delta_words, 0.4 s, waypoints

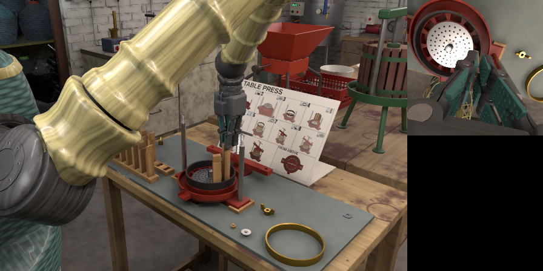R 73 449 1021, 0 100 0, 71 0 -71, 6. Base. Camera 652, 0 39 92, 100 0 0

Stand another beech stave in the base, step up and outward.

R right 2 down 12 near 1 tipaway 0 close 6 B500500501
